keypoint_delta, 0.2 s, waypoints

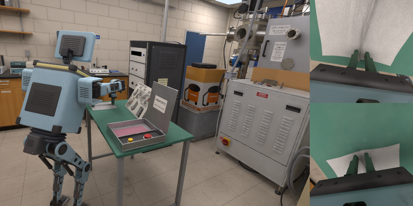R -406 612 1800, 0 100 0, 52 0 -85, 20. L -584 612 1686, 1 100 1, 50 0 -87, 20. Base. Camera 625, 2 30 95, 100 -8 0

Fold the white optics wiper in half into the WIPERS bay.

R500506501503499494495499507 L498506502497500507505500493
